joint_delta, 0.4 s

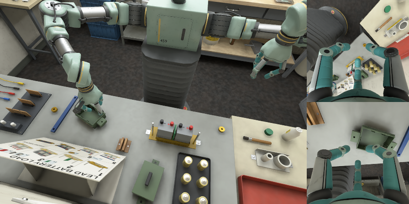R joints 112 46 -119 99 -103 88 -32, 506 -278 124, 0 0 -100, -58 -81 0, 46, tips 0 -31 147, 27 16 147, -27 16 147. L joints 120 79 -80 126 -130 160 59, 286 388 300, 0 0 -100, 26 96 0, 46, tips 0 31 146, 26 -15 146, -27 -16 146. Torso joints 369. Base. Camera 859 58 776, -56 -11 -82, -22 98 2

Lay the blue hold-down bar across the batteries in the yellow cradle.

R510594448426498496169501t500500500i500500500m500500500 L500499500500500500500499t500500500i500500500m500500500 B500500500
